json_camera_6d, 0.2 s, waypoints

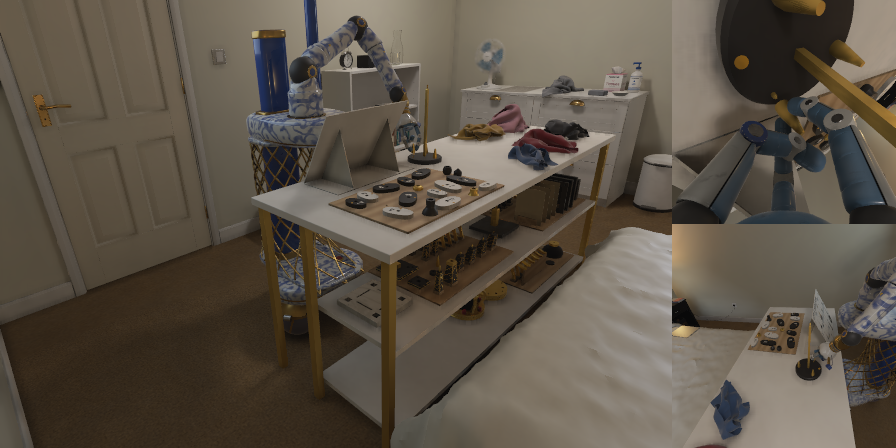R 323 -321 1764, 22 96 -18, 19 -22 -96, 21, tips 0 28 102, 12 6 148, -13 6 149. Base. Camera 1249, -5 -91 -40
{"arm": {"position": [0.323, -0.321, 1.764], "rotation": [0.958, -0.173, 0.229, 0.190, -0.219, -0.957], "gripper": 0.021, "thumb": [0.000, 0.028, 0.102], "index": [0.012, 0.006, 0.148], "middle": [-0.013, 0.006, 0.149]}, "base": [0.000, 0.000, 0.000]}

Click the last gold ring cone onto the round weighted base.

{"arm": {"position": [0.323, -0.316, 1.766], "rotation": [0.959, -0.161, 0.235, 0.197, -0.224, -0.955], "gripper": 0.006, "thumb": [0.000, 0.029, 0.102], "index": [-0.003, 0.005, 0.142], "middle": [0.002, 0.004, 0.142]}, "base": [0.000, 0.000, 0.000]}
